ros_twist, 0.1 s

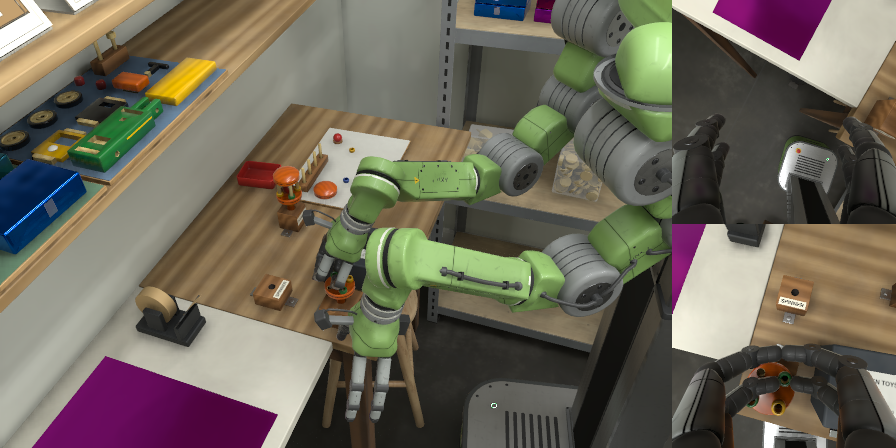R 535 97 103, 42 2 -91, 6 -100 0, 0, tips 18 -8 130, 18 5 130, -18 14 130, -18 -13 130. L 430 343 151, 25 7 -97, 26 -96 0, 126, tips 18 74 147, 18 -74 147, -18 -74 147, -18 74 147. Base. Camera 304 907 979, 18 -73 -66, -98 -18 -7

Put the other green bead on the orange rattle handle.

right_twist: {linear: {x: 0.000, y: 0.000, z: 0.000}, angular: {x: 0.00, y: 0.00, z: 0.00}}
right_gripper: {position: 0.002}
right_thumb: {thumb_x: 0.000, thumb_y: -0.050, thumb_z: 0.020}
right_index: {index_x: 0.000, index_y: 0.070, index_z: 0.010}
right_middle: {middle_x: 0.000, middle_y: 0.041, middle_z: 0.011}
right_ring: {ring_x: 0.000, ring_y: -0.040, ring_z: 0.010}
left_twist: {linear: {x: 0.000, y: 0.000, z: 0.000}, angular: {x: 0.00, y: 0.00, z: 0.00}}
left_gripper: {position: 0.126}
left_thumb: {thumb_x: 0.000, thumb_y: 0.000, thumb_z: 0.000}
left_index: {index_x: 0.000, index_y: 0.000, index_z: 0.000}
left_middle: {middle_x: 0.000, middle_y: 0.000, middle_z: 0.000}
left_ring: {ring_x: 0.000, ring_y: 0.000, ring_z: 0.000}
cmd_vel: {linear: {x: 0.000, y: 0.000}, angular: {z: 0.00}}
